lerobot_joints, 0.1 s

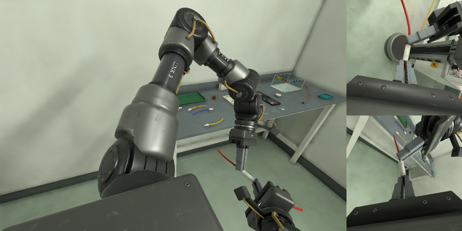R joints 72 -9 -89 112 -37 -68 -143, 400 253 145, 54 74 -41, 48 13 87, 6. L joints -42 131 19 115 -31 50 -95, 389 322 150, -33 -53 -78, -83 -22 50, 5. Torso joints 682. Camera 78 84 576, 26 78 -57, 95 -31 0
{"right_j1.pos": 71.7, "right_j2.pos": -9.3, "right_j3.pos": -89.2, "right_j4.pos": 111.7, "right_j5.pos": -37.2, "right_j6.pos": -67.8, "right_j7.pos": -142.7, "right_grip.pos": 5, "left_j1.pos": -41.8, "left_j2.pos": 131.0, "left_j3.pos": 18.6, "left_j4.pos": 114.7, "left_j5.pos": -31.1, "left_j6.pos": 50.0, "left_j7.pos": -95.3, "left_grip.pos": 5, "t1.pos": 682.1}

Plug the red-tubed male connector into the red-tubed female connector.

{"right_j1.pos": 71.7, "right_j2.pos": -9.4, "right_j3.pos": -89.3, "right_j4.pos": 111.5, "right_j5.pos": -37.1, "right_j6.pos": -67.8, "right_j7.pos": -142.7, "right_grip.pos": 29, "left_j1.pos": -41.7, "left_j2.pos": 131.1, "left_j3.pos": 18.5, "left_j4.pos": 114.5, "left_j5.pos": -31.3, "left_j6.pos": 50.2, "left_j7.pos": -95.6, "left_grip.pos": 0, "t1.pos": 682.1}
